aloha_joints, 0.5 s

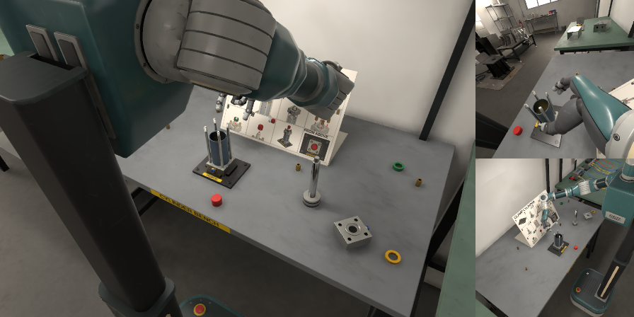R joints 53 9 -70 50 111 -85 -42, 436 96 196, -74 3 -67, 3 100 1, 77, tips 15 1 124, 24 92 125, 7 92 126, -10 40 66, -21 39 60. Torso joints 901. Base. Camera -249 -388 771, 61 42 -67, 53 -85 -6
[0.925, 0.151, -1.216, 0.881, 1.939, -1.491, -0.735, 0.80, 0.015, 0.001, 0.124, 0.024, 0.092, 0.125, 0.007, 0.092, 0.126, -0.010, 0.040, 0.066, -0.021, 0.039, 0.060, 0.901, 0.000, 0.000, 0.000]

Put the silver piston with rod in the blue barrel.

[0.879, 0.478, -1.161, 1.141, 1.994, -1.497, -0.712, 0.81, 0.016, 0.000, 0.124, 0.024, 0.093, 0.125, 0.007, 0.093, 0.126, -0.010, 0.040, 0.066, -0.022, 0.039, 0.059, 0.901, 0.000, 0.000, 0.000]
